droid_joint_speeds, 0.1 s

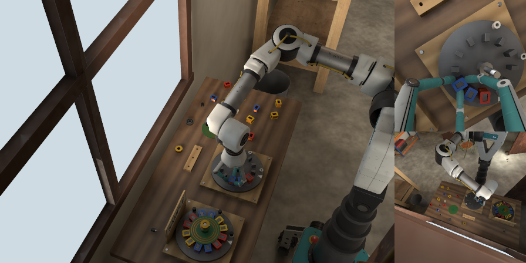R joints 101 3 -113 87 -81 73 45, 446 114 46, 1 -8 -100, -82 -58 4, 22, tips 0 -18 199, 15 8 199, -15 8 199. Torso joints 350. Base. Camera 147 951 1386, 30 -56 -77, -89 -46 0

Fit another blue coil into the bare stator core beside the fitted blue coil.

[0.00, -0.02, 0.01, -0.01, 0.00, 0.00, 0.01, 0.96, 0.000, -0.040, 0.010, 0.042, 0.037, 0.011, -0.048, 0.041, 0.020, 0.000, 0.000, 0.000, 0.00]
